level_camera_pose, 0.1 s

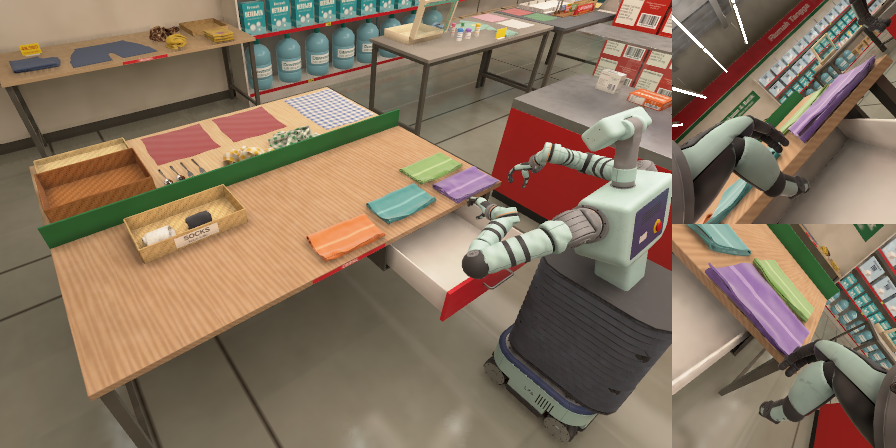R 793 987 1466, 5 100 -6, -58 8 81, 48, tips 12 9 104, 18 69 105, 3 70 105. L 572 1018 1308, -17 86 49, 35 52 -78, 48, tips 13 -9 105, 17 -70 105, 3 -69 105. Base. Camera 1814, 0 64 77, 100 0 0
R698747616505600494442508581048t500500500i500500500m500500500 L643754577483586549535552422048t500500500i500500500m500500500 B500500500

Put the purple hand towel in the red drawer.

R697747619502600498441503581048 L644753583485591538542540419048t500499500i500501500
